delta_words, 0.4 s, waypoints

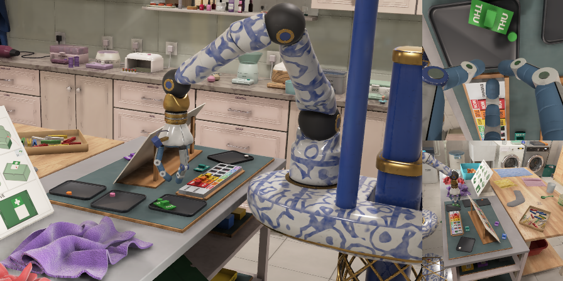R -75 523 1538, 1 100 -1, -51 2 86, 19, tips 0 -19 146, 14 8 146, -15 9 146. Base. Camera 608, 1 26 96, 100 -4 0

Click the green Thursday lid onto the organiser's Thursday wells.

R left 21 down 18 near 44 tipaway 1 cw 12 open 9t500497500i504503500m496503500 B500500500
